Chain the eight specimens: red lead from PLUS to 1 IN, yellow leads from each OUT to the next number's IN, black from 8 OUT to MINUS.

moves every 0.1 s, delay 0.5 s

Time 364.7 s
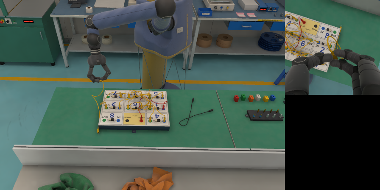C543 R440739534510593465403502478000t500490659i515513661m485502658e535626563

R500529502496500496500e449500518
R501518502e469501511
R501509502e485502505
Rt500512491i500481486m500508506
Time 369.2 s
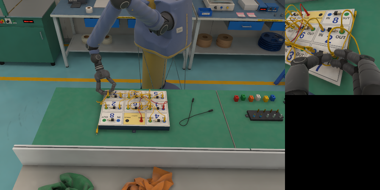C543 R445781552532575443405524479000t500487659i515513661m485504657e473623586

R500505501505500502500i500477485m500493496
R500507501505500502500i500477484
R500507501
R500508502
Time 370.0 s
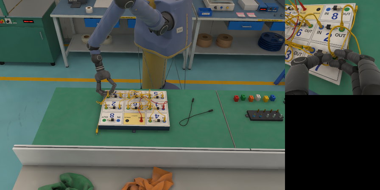C543 R445782551529581449404522480000t500488658i515513660m485500655e480622583

hold
R500502502t500510495i500489496m500497498
R500498501t500500501i500499500m500499500
R500497501t500498500i500501500m500501500
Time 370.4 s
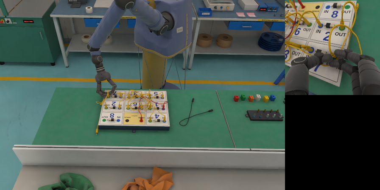C543 R446784551529581450404521480000t500489657i515513660m485500655e480623582

R501496501t500497500i500502500m500503500
Rt500496499i500503499m500504499
Rt500492500i500507499m500514501
Rt500491500i500510499m500517503
Rt500494501i500506500m500515504
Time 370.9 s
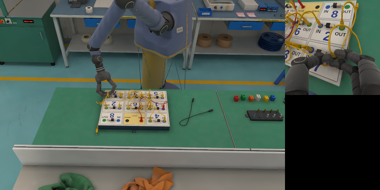C543 R445784551528582450404521480000t500488658i515514660m485500656e480622583

Ri500501500m500509503
R499497502i500498500m500505502
R497489507
R495479511500501500500
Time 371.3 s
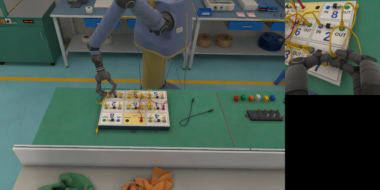C543 R446783551528582450404521481006t500483658i515518660m485505655e481621583

R494462511501503499500e514482509
R495449507502506497500e522475513
R496455491505515492500
R495468474509525488500
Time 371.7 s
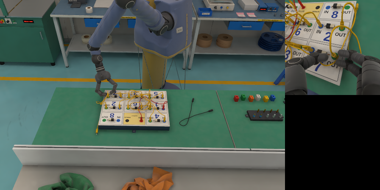C543 R445783551528582450404521481022t500477659i515523660m485520659e481621583

R494481465511531485500
R495490463510533484500e507497499
R495495464510534484500
R495497466510535484500
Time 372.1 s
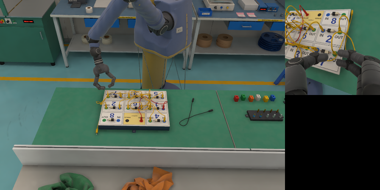C543 R443768554527582450404523486022t500477659i515522660m485521660e488612588

R496497468509536485500e499501499
R496497469508537485500e498502498
R496498470508537484500e495503499
R496498469508538484500e493504500
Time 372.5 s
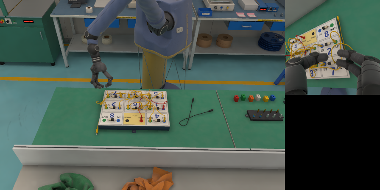C543 R441759540524584452415542531022t500477659i515522660m485521660e496606591

R495498469507539484500e492503501
R496497470506539484500e490504501
R496498470506540484500e488505500
R496498469505540485500e486506499
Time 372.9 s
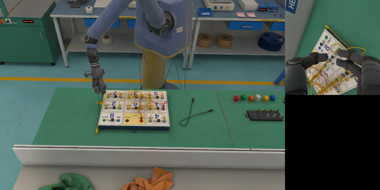C543 R439758525518586453456550575022t500477659i515522660m485521660e497605592

R496498469505540485500e485507499
R496498469504540484500e483510498
R496499468503540485500e482512496
R496501467503539485500e480515494
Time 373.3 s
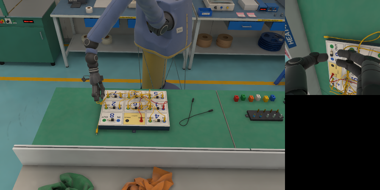C543 R436758511513588454519543588022t500477659i515522660m485521660e494605594

R496509470502538485500e477520491
R497519474501539486500e475525488
R498530482501538487500e474528487
R500538491500536487500e473530487
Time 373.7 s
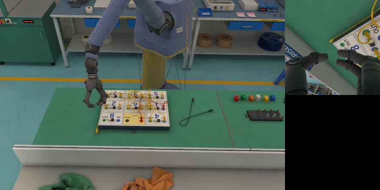C543 R434759496507589456575525562022t500477659i515522660m485521660e488606595

R500542498499529490500e475531486
R501542501499521493500e478531485
R501533502500512496500e484527486
R500522502e490521488
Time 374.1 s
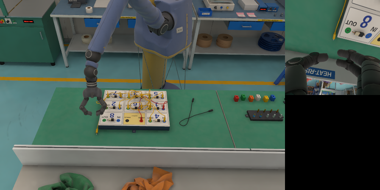C543 R432764482501590457600502508022t500477659i515522660m485521660e479613593

R500510502
R500502502
hold
hold
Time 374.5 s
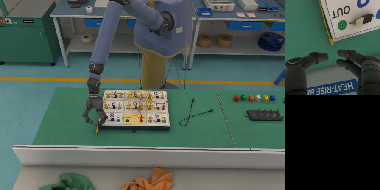C543 R432784480496591458591486462022t500477659i515522660m485521660e468626587

hold
R500502502
R500505502
R500509502499501500500
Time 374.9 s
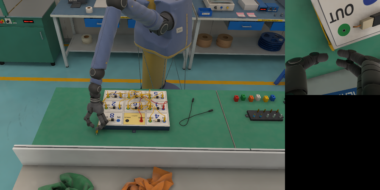C543 R432789480496591458591486460022t500477659i515522660m485521660e468627586

R500512502
R500513503
R500511502
R501507502
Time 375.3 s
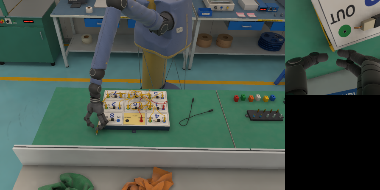C543 R432790480496591458591486460022t500477659i515522660m485521660e467628586

R501503501
R500500501
hold
Rt500505500i500496501m500496500
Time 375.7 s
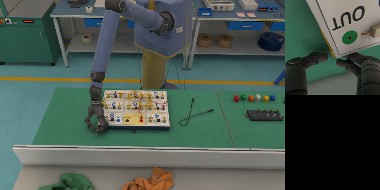C543 R432796480496591458590485460022t500477659i515522660m485521660e465631584

Rm500495500
Rt500505500i500496500
Rt500503500i500495500m500495500
Rt500503500i500495500m500495500
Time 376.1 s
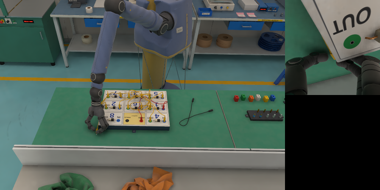C543 R432798480496591458590485460022t500477659i515522660m485521660e465633584

Rt500503500m500501500
Rt500499500i500495501
Ri500495500
hold
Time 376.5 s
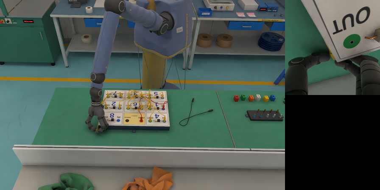C543 R432798480496591458590485460013t500482659i515519660m485517660e464633584

Ri500495500
Ri500495500
Ri500495500
Ri500495500
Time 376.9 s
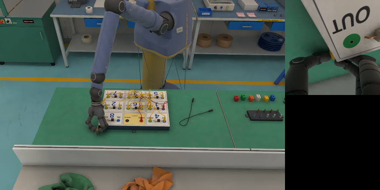C543 R432798480496591458590485460009t500484659i515514660m485517660e464633584

Rt500502499i500499499m500499500
Rt500505498i500497499m500497499
Rt500507496i500495497m500495498
Rt500507497m500495498
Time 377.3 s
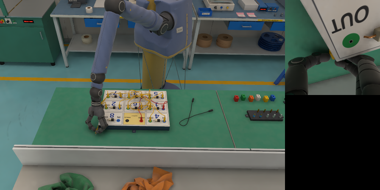C543 R432797480496591458590485460010t500482659i515512660m485517660e465633584

Ri500493497
Rt500506497
Ri500492497m500499500
hold
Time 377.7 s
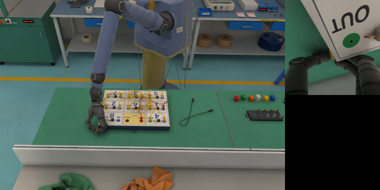C543 R432798480496591458590485460007t500484658i515512660m485516659e465633584

Rt500506496i500491497m500500501
hold
R500498502t500508495i500489495m500499500
R500490502t500513492i500485493m500495498e503501498
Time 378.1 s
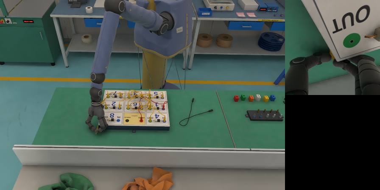C543 R432798480496591458590485460004t500486658i515512660m485512658e464633584

R500479502t500514491i500484491m500494497e506493501
R500461502t500514491i500482491m500494498e507483509
R500448502500500500500t500511493i500484492m500500502e510476513
R501443502504500500500m500503503e516476511
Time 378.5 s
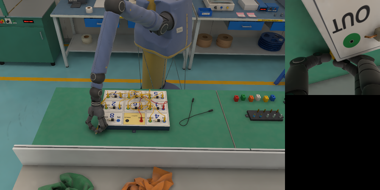C543 R432797480496591458590485460004t500486658i515512660m485512658e464633584

R502445501510500501500t500510493e522480504
R508454505515499501500t500512492i500483491m500502502e529485495
R515464511518498501500t500513490i500482489m500500501
R520474516520498502500t500514490
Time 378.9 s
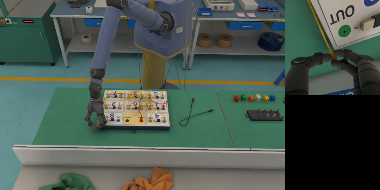C543 R432786480496590458590486460000t500488658i515512660m485505655e468627587

R523483520522499502500
R526491521522499501500i500481489
R526496521522499501500
R525499522522499501500i500481488m500502502e537520467
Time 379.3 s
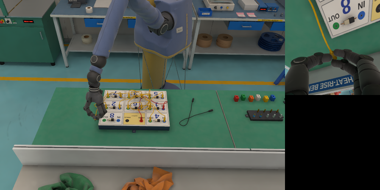C543 R434765482495596473591493459000t500488659i515512661m485507657e479615591

R526501522522498500500e537523466
R527504522522498500500
R526508523522499500500
R525517521521499500500
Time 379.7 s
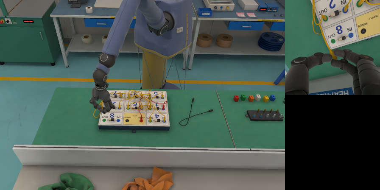C543 R445758491492600503592509461000t500488659i515512661m485506656e496612585

R522525518520499500500
R514532512515499500500t500514489i500480487m500503503
R506532505510500499500t500513490i500481488m500504504
R501524502t500510493i500485491m500507505
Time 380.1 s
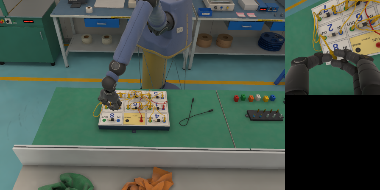C543 R456760501490593534592521468000t500488659i515512661m485506657e513617573

R500514501501500500500
R501505502t500510492i500483489
Rm500504503
hold
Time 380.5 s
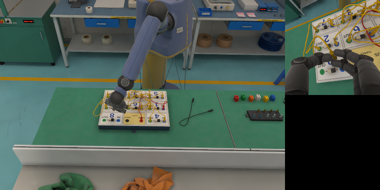C543 R464771508489582557593529476000t500488659i515512661m485506657e524632560

hold
hold
hold
hold
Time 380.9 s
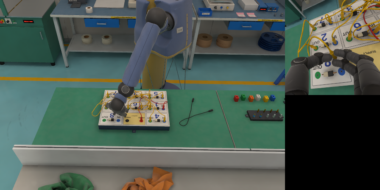C543 R464777508489580559593530477000t500488659i515512661m485509659e524639556

hold
Rt500509492i500485490m500504503
Rt500508494i500486491
Rt500507494i500487491
Rt500507495i500488492m500504503
Rt500506495
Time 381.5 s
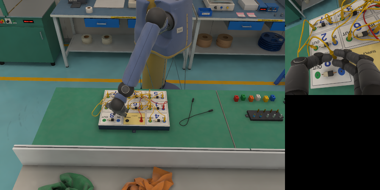C543 R464777508490580559593529477000t500488659i515512661m485509659e524639556

Ri500489493
R500499500
R501499495t500506496i500490494m500503502
R503499489
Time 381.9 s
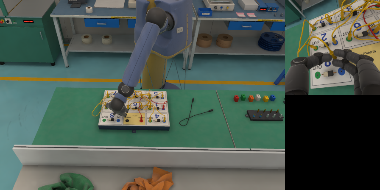C543 R464777508490580559593529477001t500487659i515511661m485510659e524639556

R504500483
R504501481
R503505485
R500507492
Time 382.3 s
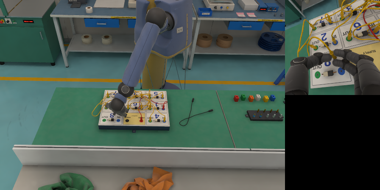C543 R464777507490580559593529477002t500487659i515511661m485511659e524639556

R499504498
R500500501
R501498502
hold
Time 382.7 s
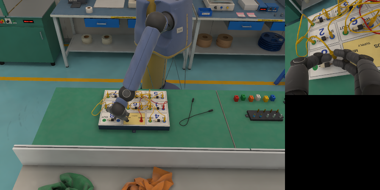C543 R466779499489580559593529477002t500487659i515511661m485511659e523644553

hold
hold
R499501501
R499504501
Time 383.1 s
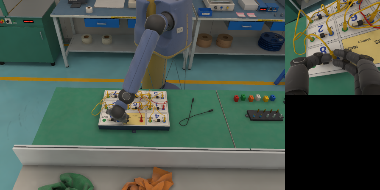C543 R465781498490580559593529477002t500487659i515511661m485511659e522647552

R500504501
R500502500
R500501500
R500500499
R500499498t500507495i500489493m500501502
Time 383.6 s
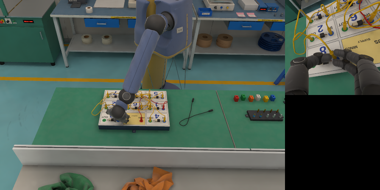C543 R465781498490580559593529477002t500487659i515511661m485511659e522647552

R501499497t500508495i500488493
R501499496m500500501
R500499495
R500499495t500507496i500489494m500496497
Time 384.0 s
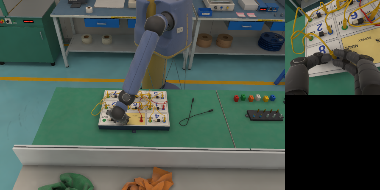C543 R466783497490580559593529477002t500487659i515511661m485511659e522648551

R501499496
hold
hold
hold
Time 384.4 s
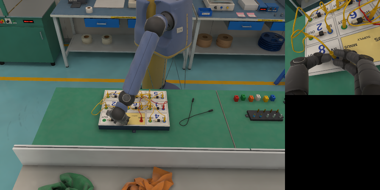C543 R466783496490580559593529477003t500487659i515512661m485512661e522650550

hold
hold
hold
hold
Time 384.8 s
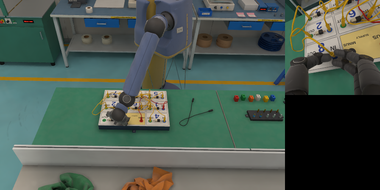C543 R466783494490580559593529477001t500486659i515512661m485509658e522651550

R499499500499500500500t500512493i500484489m500496497
R499500500498500500500t500518488i500479485m500491494
R500501500497500500500t500519487i500477484m500491494
R500503500496500499500
R500505500496500499500m500497499
R499506501
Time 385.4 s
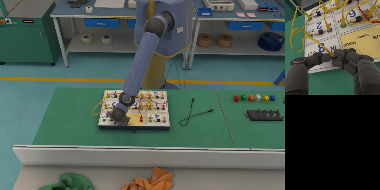C543 R466783494490580559593529477001t500487659i515512662m485508658e522651550

R500506501498500500500
R500509501
R499509501i500479488
R499508501
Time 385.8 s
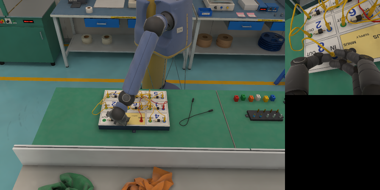C543 R466783494490582557593528476000t500488658i515513661m485502653e520649551

hold
hold
R499503501t500510494i500489495m500499499
R499499501t500500501i500499500m500501500
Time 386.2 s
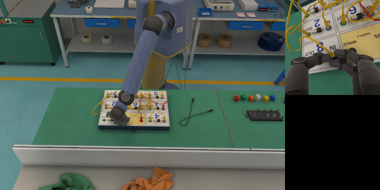C543 R466785495491583555593527475000t500488658i515512661m485501654e519649551

R500497502t500498500i500501500m500502500
R500496502t500497500i500502500m500503500
Rt500496499i500503499m500504500
Rt500492500i500507499m500511502
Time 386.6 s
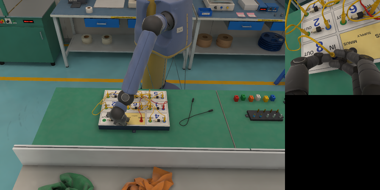C543 R466786495491583555593526475000t500488658i515512661m485501654e518649551

Rt500491501i500509499m500514505
Rt500494501i500506500m500513505
Ri500502500m500509504
Rm500508503
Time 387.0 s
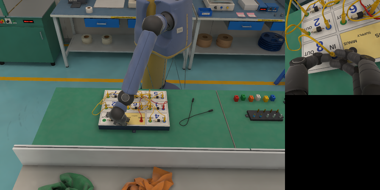C543 R466785495491583555593527475001t500485658i515515661m485503654e519648552

R500498500m500508503
R501490496t500501500m500508503
R502478491m500506503
R503459491500499499500m500500501
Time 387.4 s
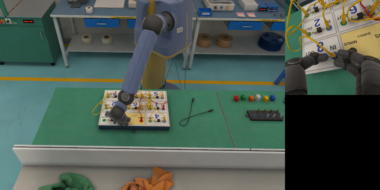C543 R466785495491583555593527475020t500477659i515523660m485516657e519647552

R506446495500496498500m500498499
R520449507500491494500m500497499
R536463518501486489500m500498499
R546478524501482486500
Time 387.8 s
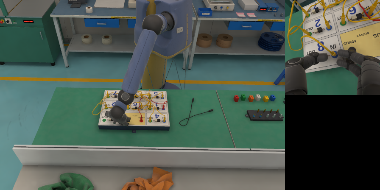C543 R466782493491583555593527475024t500477659i515522660m485524661e519647552

R549491525501480485500
R543497522501482487500
R535499518501485489500
R531500516500486489500e492492508
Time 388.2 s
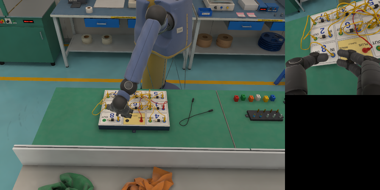C543 R472762493491584553597520484023t500477659i515522660m485523660e524636558

R535499518500483486500e480489511
R543498523500478483500e479487513
R549498525499475482500e482487513
R550498526498473481500e484490512
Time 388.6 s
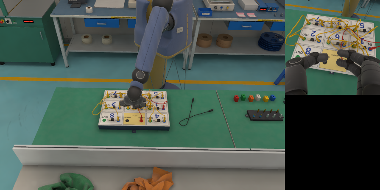C543 R492758503493585552599500512022t500477659i515522660m485522660e531622567

R549498525498472481500e485492511
R549499525498472481500e485494509
R548499524498472481500e485496507
R548499524498472481500e479499504
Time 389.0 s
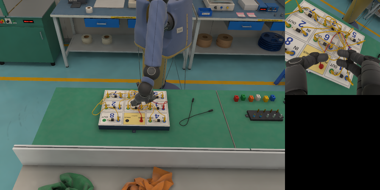C543 R509759511497586550589479541022t500477659i515522660m485522660e527614574

R548498525497473481500e472504502
R548499525496472481500e468508499
R548499525496472482500e468514495
R550498525496473483500e469518491
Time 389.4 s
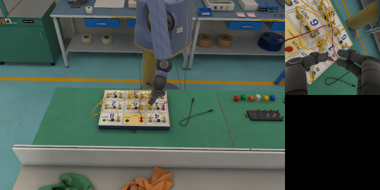C543 R534759523502588547548458577022t500477659i515522660m485522660e519607583

R550501525496474484500e469526485
R549506525496474484500e469535478
R547515525496475485500e481535475
R545524523495477486500
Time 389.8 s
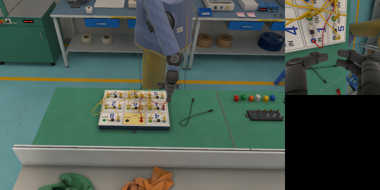C543 R553759532506589544505455589022t500477659i515522660m485522660e510607584

R543533521495479487500
R540539521496480488500
R534540518497485490500
R529538515498490493500
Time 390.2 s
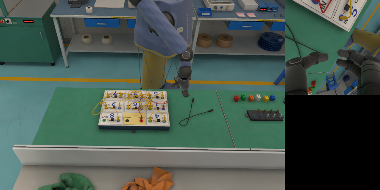C543 R575761543510590542459465584022t500477659i515522660m485522660e497616579

R520530511498495495500
R509520506
R502511503
hold
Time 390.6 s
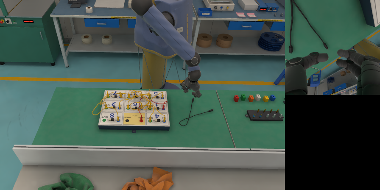C543 R594777552513591540429480567022t500477659i515522660m485522660e503625569

hold
R500500501
R500504500
R500509499
